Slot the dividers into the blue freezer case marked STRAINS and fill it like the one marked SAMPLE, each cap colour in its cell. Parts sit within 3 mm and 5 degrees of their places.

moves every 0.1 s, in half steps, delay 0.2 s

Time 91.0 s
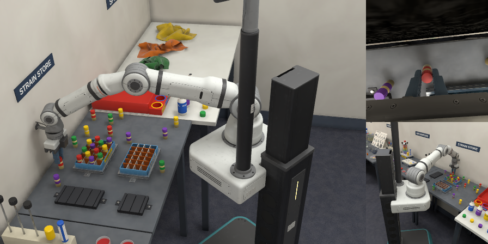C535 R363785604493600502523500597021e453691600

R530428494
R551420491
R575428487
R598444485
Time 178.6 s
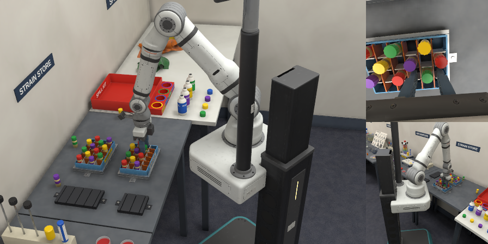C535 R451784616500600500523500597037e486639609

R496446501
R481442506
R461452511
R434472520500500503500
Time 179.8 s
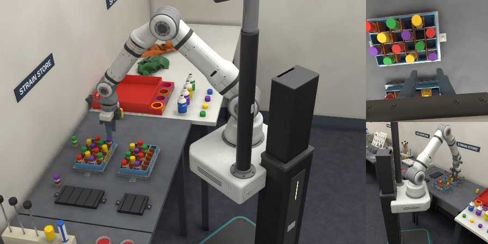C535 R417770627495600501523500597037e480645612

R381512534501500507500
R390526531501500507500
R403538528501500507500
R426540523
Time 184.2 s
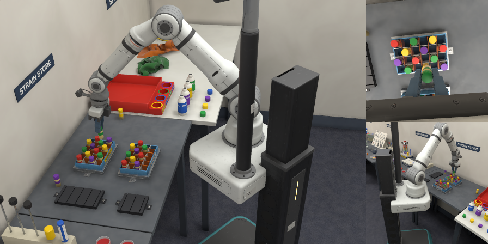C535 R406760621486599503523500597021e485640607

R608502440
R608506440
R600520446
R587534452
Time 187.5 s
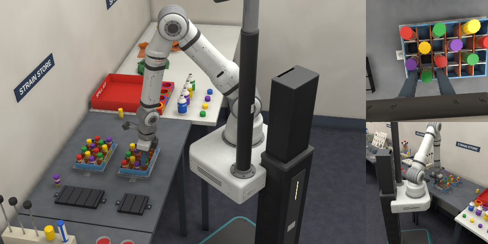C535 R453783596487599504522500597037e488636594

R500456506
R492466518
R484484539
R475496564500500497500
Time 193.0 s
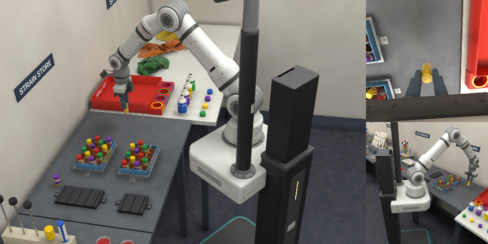C535 R429764667500600501524499597021e489644632

R552500389
R552500389
R553500390
R553500390
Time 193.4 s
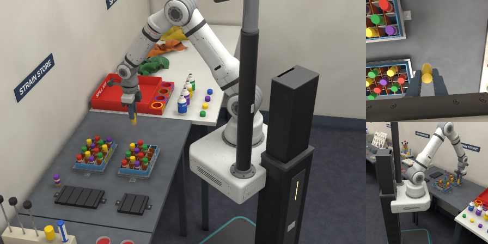C535 R440763644500600500523500597021e496634620

R551502393
R546510405
R537522422
R525536447
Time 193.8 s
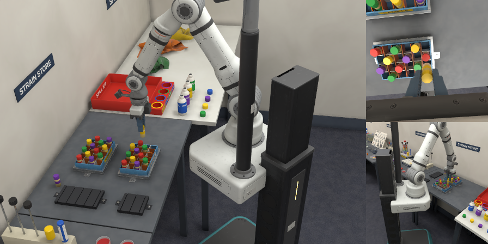C535 R451763621500600501523500597021e502628608

R514544468
R506538486
R502526496
R500512500
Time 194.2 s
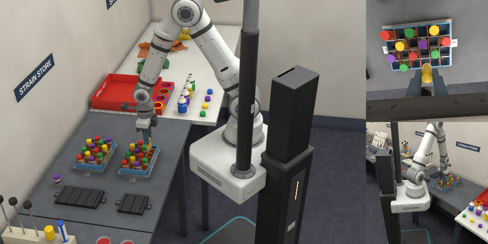C535 R457770609500600500523500597021e499629603

hold
hold
hold
R500502500
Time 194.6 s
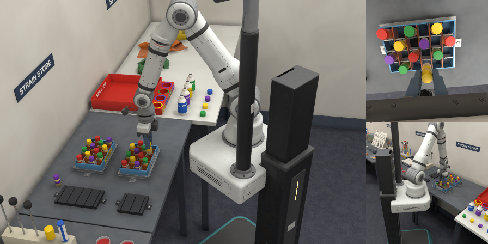C535 R457773608500600500523500597021e496631603

R499508499
R499516499
R500522500
R500526500
R500528500
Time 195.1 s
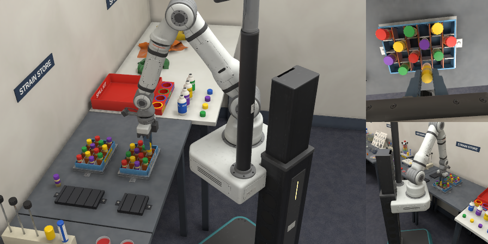C535 R457775608500600500523500597021e495632603

R500528500
R500524500
R500518500
R500510500
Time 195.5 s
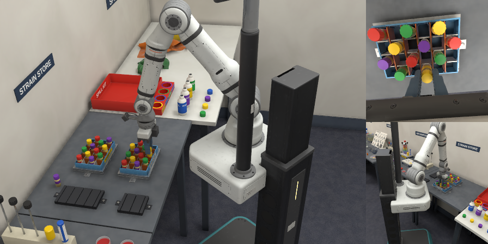C535 R457781608500600500523500597021e489636604

R500504500
hold
hold
R500500500500500500516
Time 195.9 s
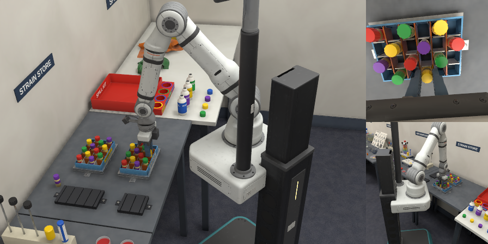C535 R457783608500600500523500597021e487637604

hold
hold
hold
hold
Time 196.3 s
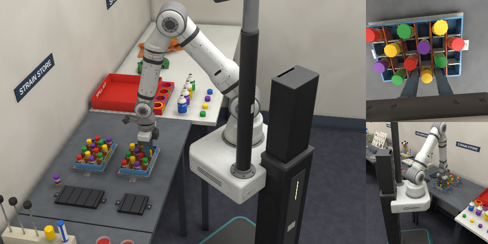C535 R457783608500600500523500597036e487637604

hold
R500494500
R500484500
R500466500
R496448498
R483442494
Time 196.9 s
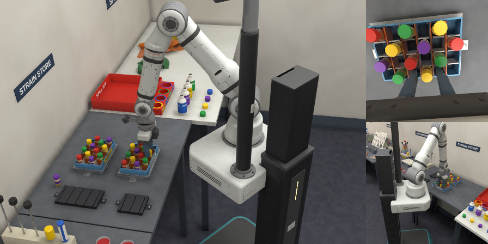C535 R457782608500600500523500597037e488636604

R462452486
R437472479
R412490470
R395498464
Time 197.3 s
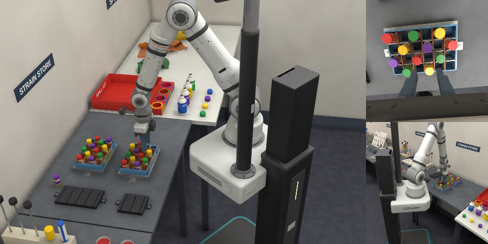C535 R455772607500600500523500597037e496631602

R387500461
R387500461
R385500459
R384500460
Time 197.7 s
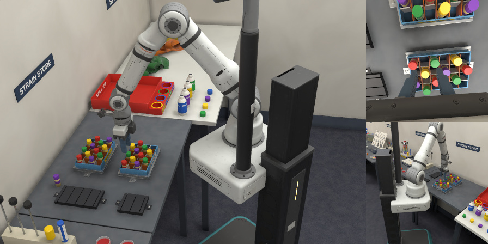C535 R432770600500600500523500597037e487637598

R384500460
R384500460
R385500459
R384504460
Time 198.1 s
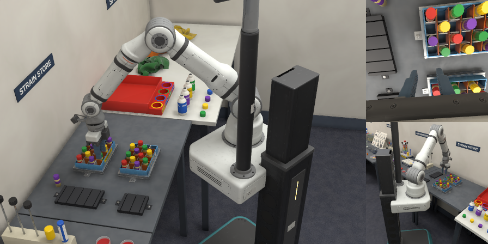C535 R408770592501600500523500597037e475648594

R384512460
R392526464
R406540467
R427540475
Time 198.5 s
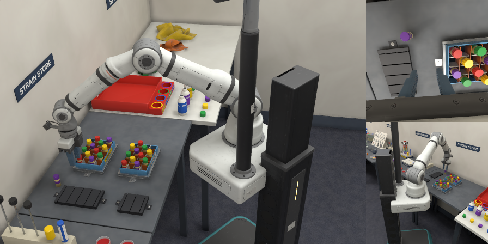C535 R387770585501600500523500597037e463666590

R452532484
R475518493
R490506498
hold
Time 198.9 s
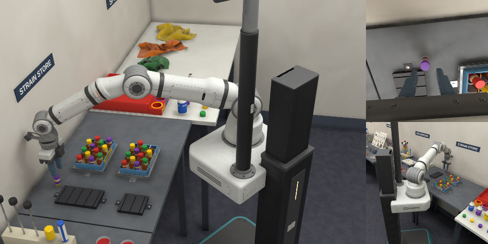C535 R369778578501600500523500597037e454687587

hold
hold
R500506500
R499512501
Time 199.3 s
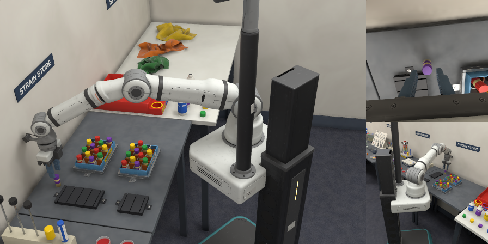C535 R367779578500600500523500597037e453690587

R499524501
R497530503
R499528501
R500518500
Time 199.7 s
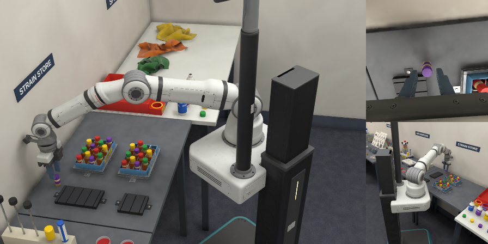C535 R366782578500600500523500597037e453691587

hold
R501502499
R500500500
hold
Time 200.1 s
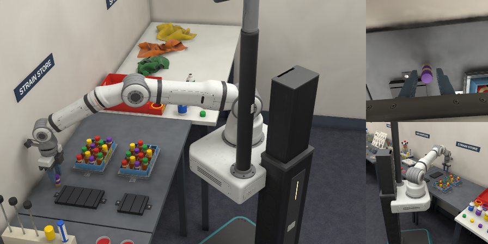C535 R366786578500600500523500597037e452694587

R500500500500502503479
R500500500
R500498500500500500500
hold
R500500500
